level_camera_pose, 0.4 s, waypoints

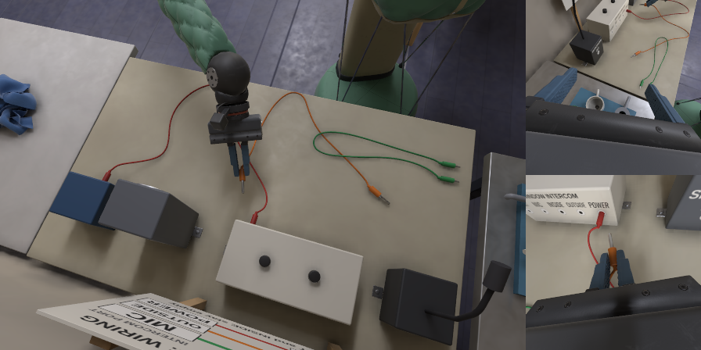R -93 629 226, 5 66 -75, -100 1 -6, 12. L 545 432 110, -82 56 -12, -1 20 98, 110. Camera 1529, -7 95 32, 100 7 0
R477657306505566425400501494012 L636608277418556488499520598110

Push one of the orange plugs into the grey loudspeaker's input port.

R442661309480566428404500527000
